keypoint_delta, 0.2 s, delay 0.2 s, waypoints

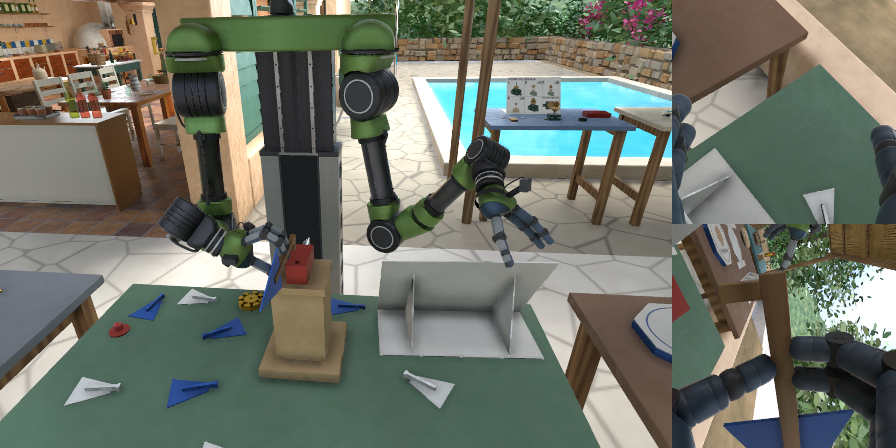R -106 437 764, 98 -2 -18, -4 -99 -13, 8, tips 0 -14 128, 12 12 130, -12 12 130. L 385 437 757, 44 68 -59, -76 -6 -64, 126, tips 0 75 145, 12 -74 147, -12 -74 147. Base. Camera 797, -1 44 90, 100 2 0

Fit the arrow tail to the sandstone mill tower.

R505514500502498515504514519t500510494i500489494m500489493 L500500501498498498498500498 B501500501
